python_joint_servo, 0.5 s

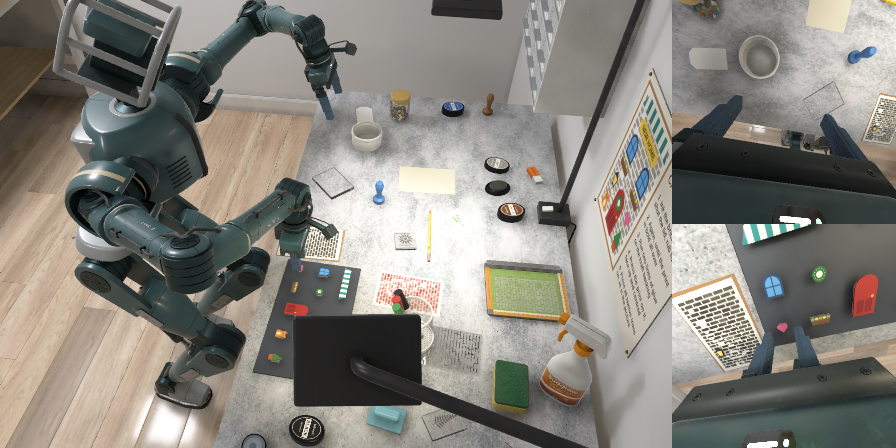R joints 110 36 -113 112 101 -74 -107, 409 -129 49, 0 -1 -100, -2 -100 1, 29. L joints 109 72 -86 119 -86 96 47, 414 312 183, 27 0 -96, 0 -100 0, 110. Torso joints 263. Base. Camera 663 -948 1086, -13 67 -73, 98 18 -2
right.servo_j([1.913, 0.625, -1.978, 1.959, 1.760, -1.294, -1.876])
right.gripper.move(0.029)
left.servo_j([1.894, 1.258, -1.497, 2.081, -1.498, 1.671, 0.828])
left.gripper.move(0.110)
torso.move(0.263)
base.move(0.000, 0.000, 0.000)

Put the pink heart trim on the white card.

right.servo_j([1.864, 0.617, -2.002, 1.962, 1.699, -1.255, -1.851])
